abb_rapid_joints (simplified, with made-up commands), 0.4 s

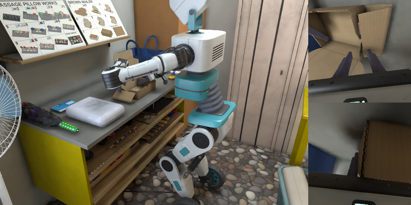R joints 68 40 -103 117 2 -73 98, 551 -135 29, 84 4 -54, -5 100 -1, 9. L joints 72 52 -83 114 63 -50 77, 525 108 78, 46 -44 -77, -4 86 -51, 51. Torso joints 282. Base. Camera -456 1198 624, 50 -76 -42, -84 -55 -2
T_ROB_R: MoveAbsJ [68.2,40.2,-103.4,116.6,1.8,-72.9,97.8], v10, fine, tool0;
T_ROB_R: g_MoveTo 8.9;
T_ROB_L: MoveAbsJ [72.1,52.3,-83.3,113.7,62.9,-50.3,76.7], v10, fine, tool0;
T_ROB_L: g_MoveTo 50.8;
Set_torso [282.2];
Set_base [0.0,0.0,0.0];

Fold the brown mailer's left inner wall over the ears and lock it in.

T_ROB_R: MoveAbsJ [67.6,39.7,-103.7,115.9,1.4,-72.4,98.4], v20, fine, tool0;
T_ROB_R: g_MoveTo 0.0;
T_ROB_L: MoveAbsJ [78.0,39.5,-88.7,112.7,51.2,-67.9,86.6], v150, fine, tool0;
T_ROB_L: g_MoveTo 50.7;
Set_base [0.0,0.1,0.0];
